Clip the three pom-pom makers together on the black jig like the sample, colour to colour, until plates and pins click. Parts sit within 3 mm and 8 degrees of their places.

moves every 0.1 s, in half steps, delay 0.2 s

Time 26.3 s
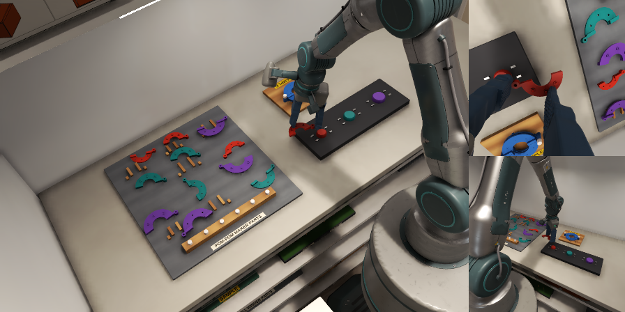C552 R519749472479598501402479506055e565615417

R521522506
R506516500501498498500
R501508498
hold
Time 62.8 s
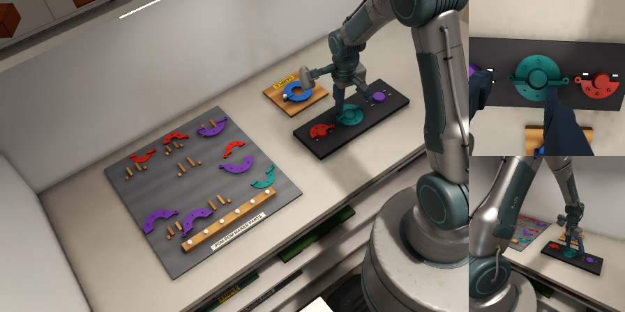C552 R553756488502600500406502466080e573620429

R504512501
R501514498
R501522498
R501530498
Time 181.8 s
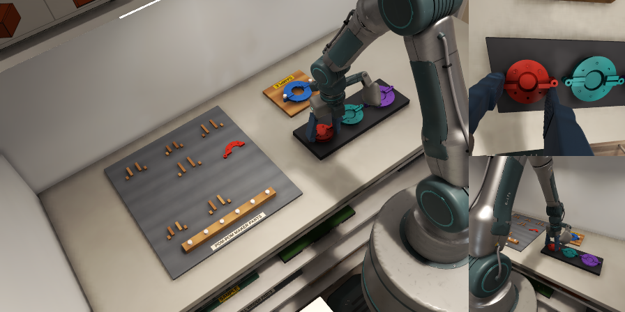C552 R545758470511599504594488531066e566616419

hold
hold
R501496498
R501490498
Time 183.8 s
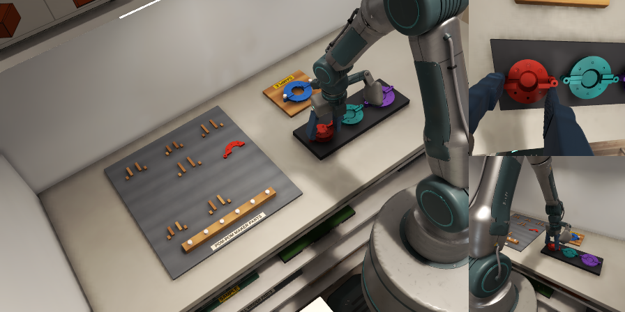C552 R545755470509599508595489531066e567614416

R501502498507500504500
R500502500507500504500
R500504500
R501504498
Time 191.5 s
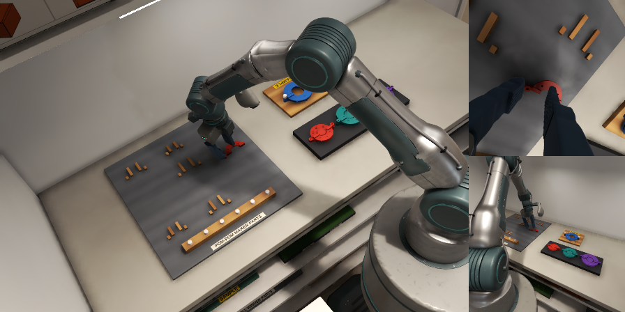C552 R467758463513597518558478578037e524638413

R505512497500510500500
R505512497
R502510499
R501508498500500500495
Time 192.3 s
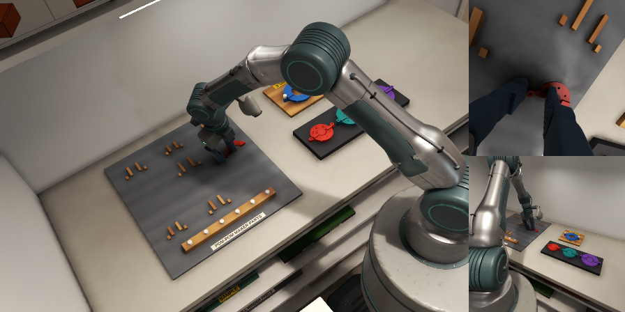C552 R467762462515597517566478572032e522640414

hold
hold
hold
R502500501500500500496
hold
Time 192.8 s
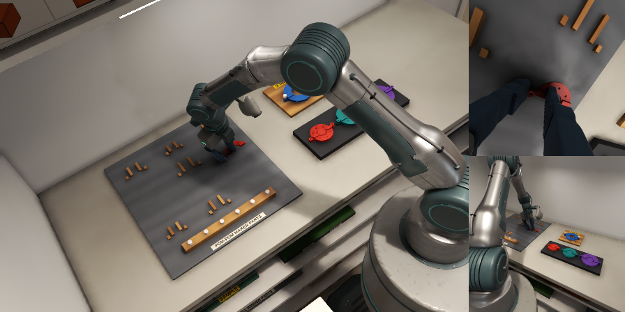C552 R467763462515597517566478572030e522641414

hold
R504490499
R504478499
R508460500
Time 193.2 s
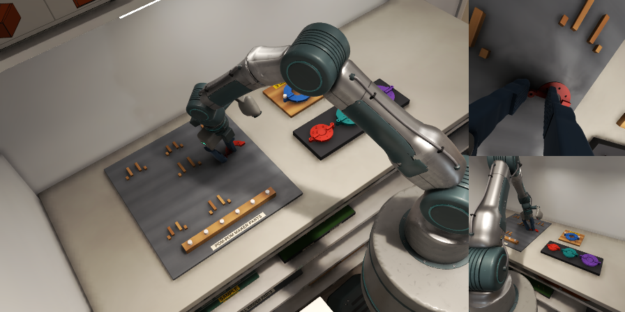C552 R467763462515597517566477572029e522641414

R518450501
R544448505
R573454507500502500500
R603466511500504500500
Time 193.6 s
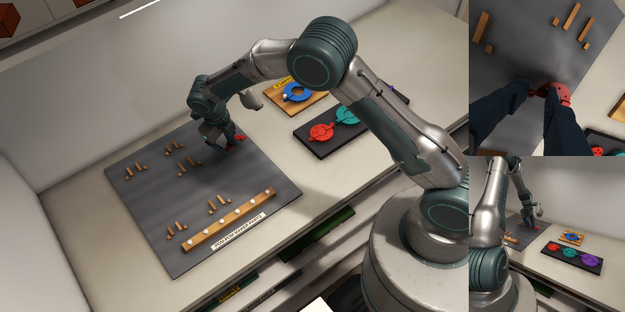C552 R469755462515597517566478572029e525637412

R621480513500504500500
R630492513501506498500
R632496514
R632498514501504498500
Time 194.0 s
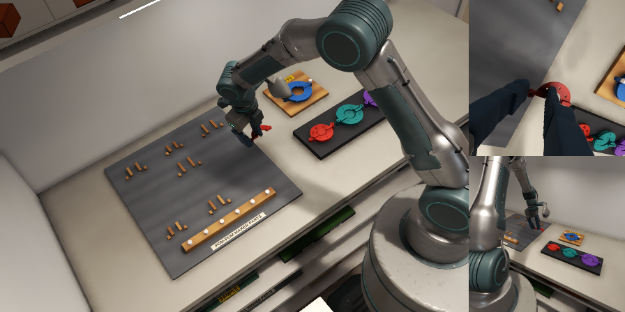C552 R491749465514598517567478571029e538625411

R630498513501504498500
R619498512501506498500
R603500511
R571506508
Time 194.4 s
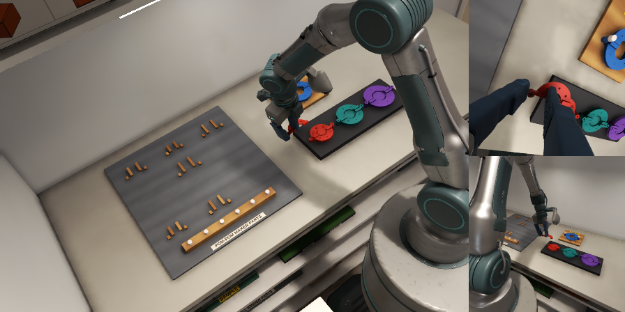C552 R518749468515597516570478568029e552617412

R541512504501502498500
R516516501
R506514500
hold
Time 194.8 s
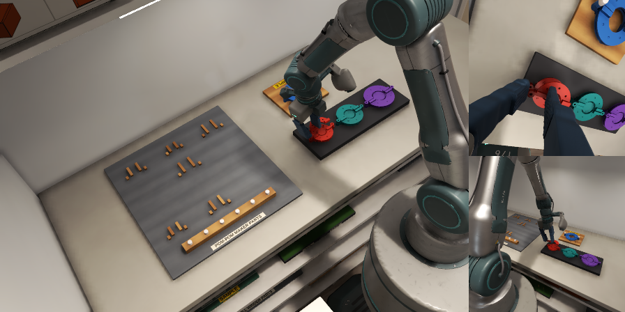C552 R531751470516597516571477567029e559615413

R501500498
hold
hold
hold
hold
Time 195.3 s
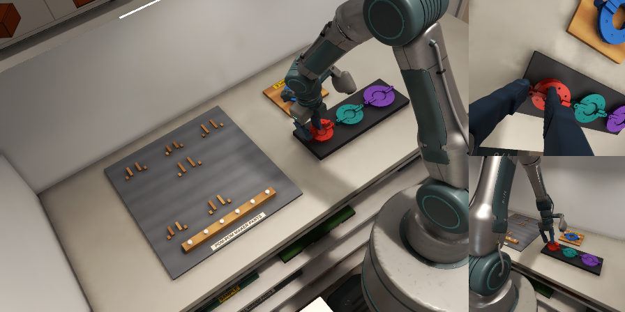C552 R531753470517597516571477567029e558616414

hold
R501498498
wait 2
R501504498500498500500
R499510498
R499512498500498500500
R501510498
R505506497
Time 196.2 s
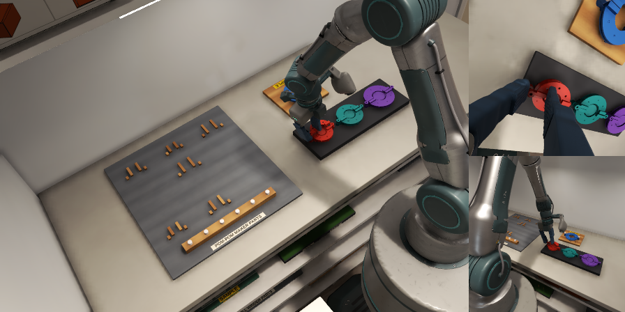C552 R531754470517597516570477567029e558616414

R506504495
R503502497
R501502498
R501502498
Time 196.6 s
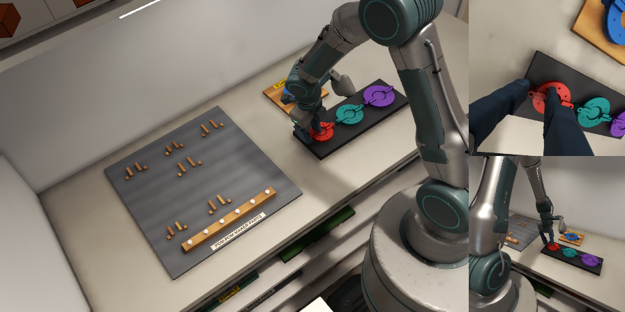C552 R531756469516597516570477568029e557617415

R502502499
R502502499
hold
hold
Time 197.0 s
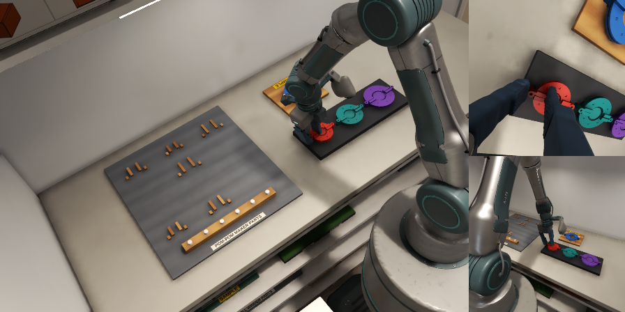C552 R531757469517597516570477568029e557617416

R501500498
R501498498
hold
R501498498499500502510
R501498498500500500504
R501498498499500502500
R501496498493500508500
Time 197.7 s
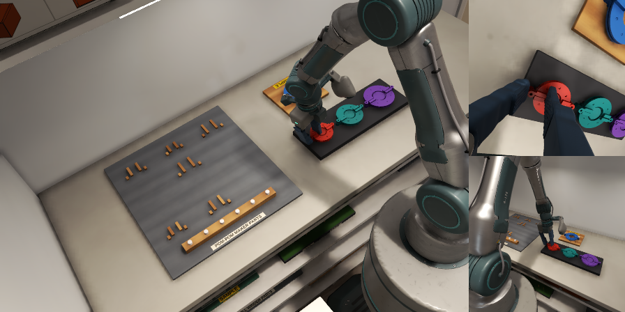C552 R531757469516597516570477568029e557617416

R501496498488502513500
R501496498491502510500
R501498498
hold
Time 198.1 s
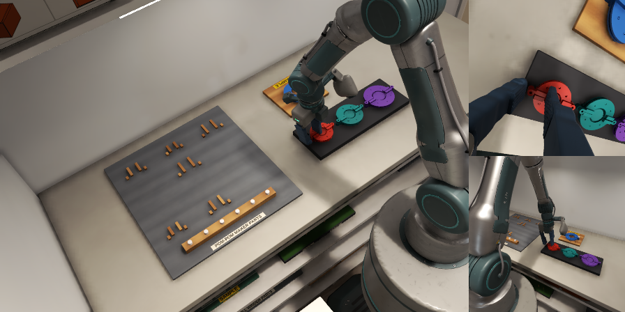C552 R531757469512599512571484568034e559617416

hold
R502496501499508502500
R501492502496520505500
R502492509493536510500
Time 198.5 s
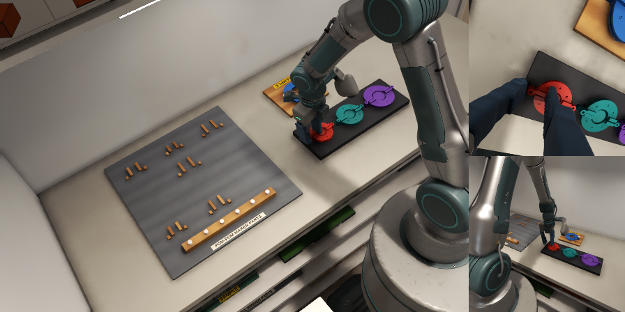C552 R531757469510599510572486568034e559617417

R502492513490550514500
R503496518491560516500
R503498518494560515500
R504500514497548510500
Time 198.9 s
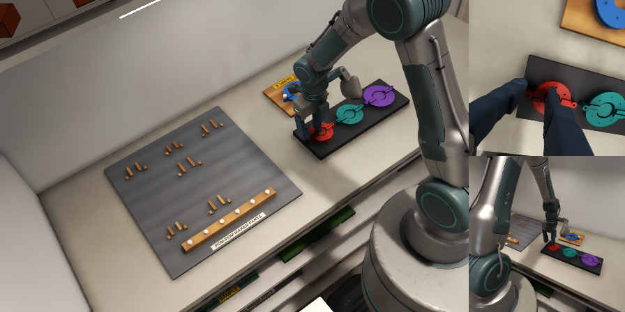C552 R531756471505600504587494550034e561617419

R504502509498534506500
R501504504499520502500
R500504500500510500500
R501506498
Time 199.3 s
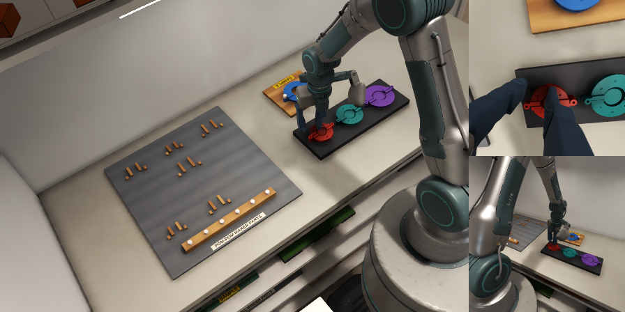C552 R532756474498600500599502516034e564618422

R501510496
R501516498500500500500
R501524498
R501532498500500500500
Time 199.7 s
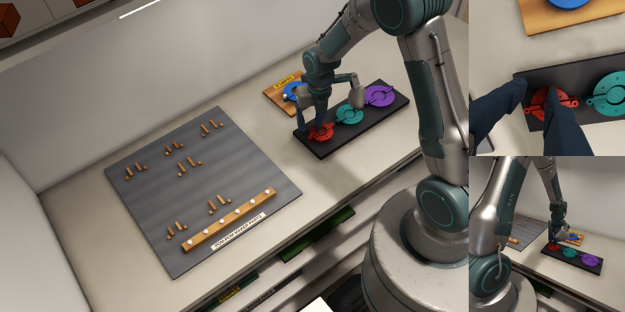C552 R532757474498600500599502511034e563619423

R501538498
R502538499
R502536499
R502528499
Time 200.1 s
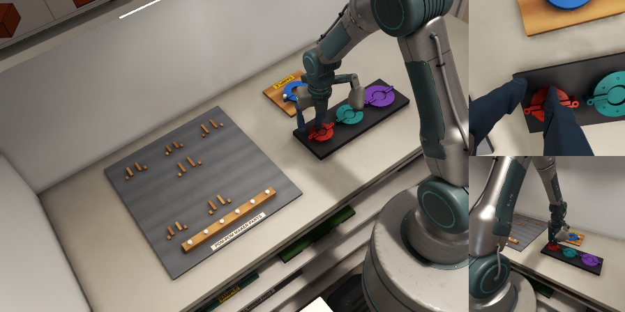C552 R532758474497600501599503511034e563619424

R502518499
R503508497
R503502497
R502500499
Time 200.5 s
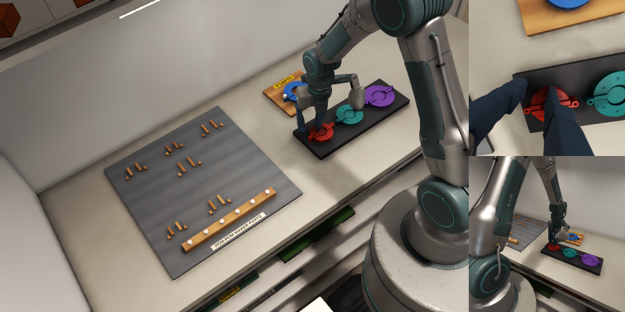C552 R532758474498600500599502511034e563619423

hold
hold
R501490496
R501478496
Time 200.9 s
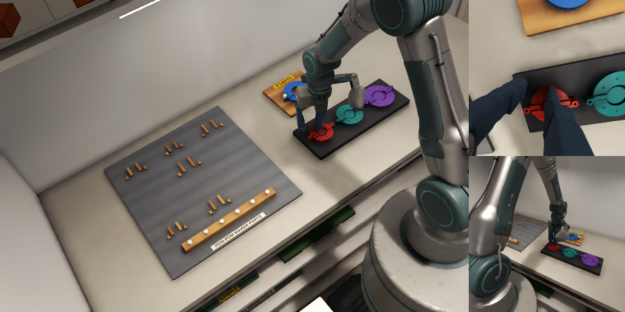C552 R532758475498600500599502511034e563619423

R499466496502504501500
R498462493504512499500
R493472488507526498500
R487486480509542496500
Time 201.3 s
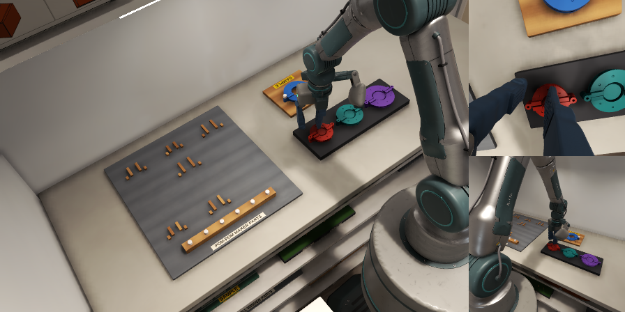C552 R532754474497600500599503510034e565617420

R483496474512560493500
R480498467515570490500
R479496465517576486500
R480496463515580486500
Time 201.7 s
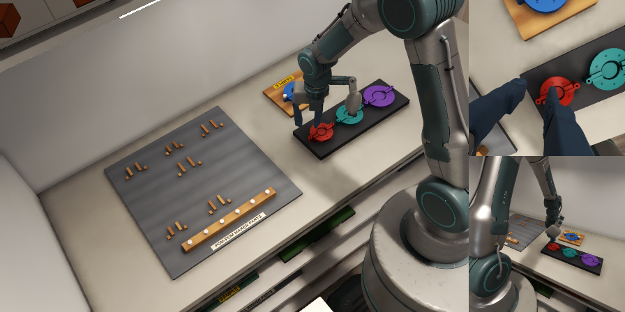C552 R530751471501600507598500481034e564614414

R480498461513584483500
R479498458510588480500
R478498454507590477500
R477498451503592476500
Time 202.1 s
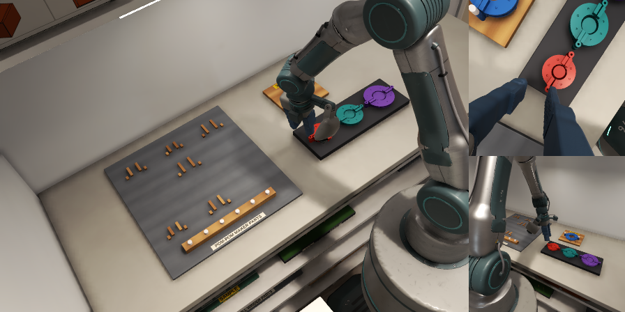C552 R525750463518597513572496431034e556615410

R477498451499592477496
R475496451496592478500
R473496448492590479493
R472496446487590480500
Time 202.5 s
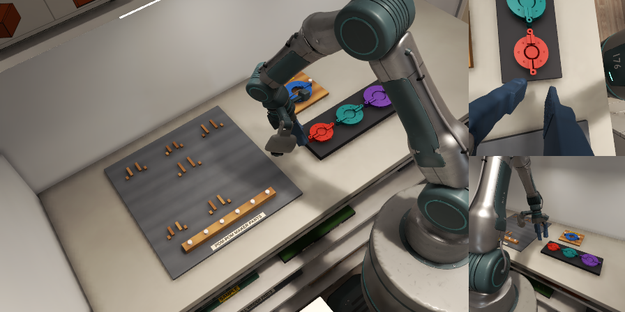C552 R520750454539592497513491401033e545622413

R470496447484592483495
R469496449482592484500
R467496451479592487497
R465496450477592493500
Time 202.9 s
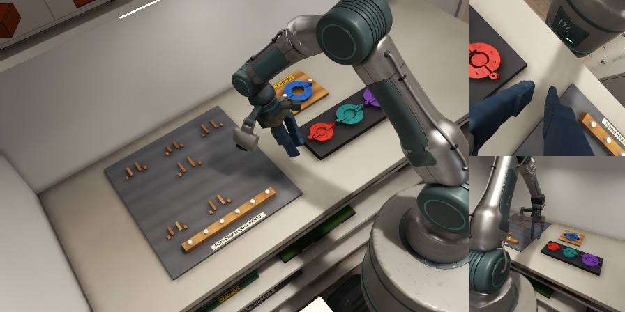C552 R513750443539584464448488415021e539629420

R462494451476592497500
R461494455475592501500
R460494459476594503500
R459494461477594508500
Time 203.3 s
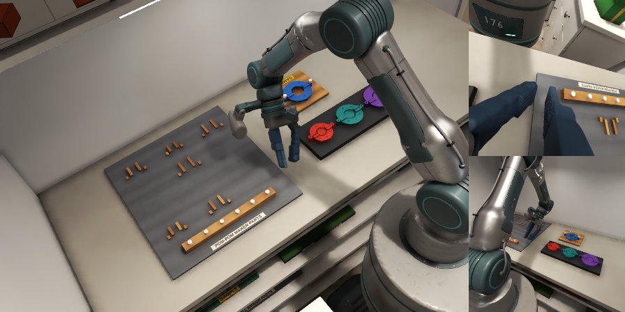C552 R506749432510574433407483468018e543632427

R459494461480592513497
R460494465482590513500
R469496472486582513500
R477498479490568514500
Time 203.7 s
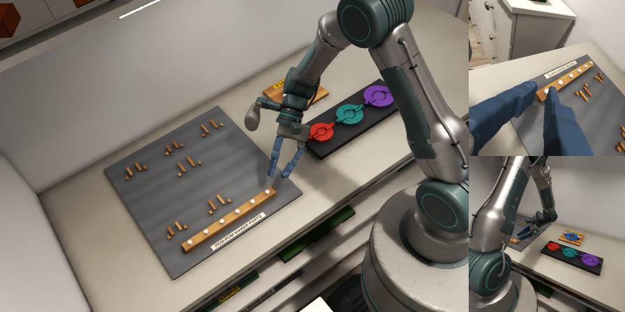C552 R497748423460561431409479535018e551627428

R486504485495550511500
R492512491498530506500
R497516495499514502500
R499516498
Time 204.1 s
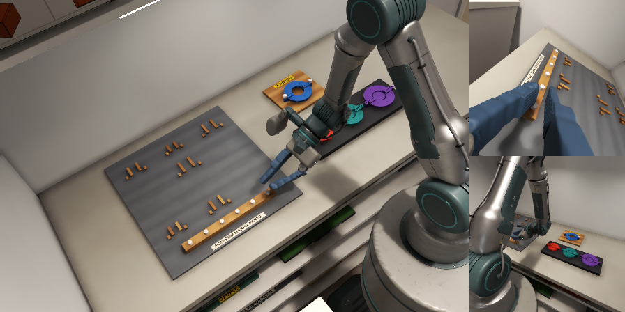C552 R491748418426550455439477576015e554625426

R501512498
R502506499500500500500
hold
hold
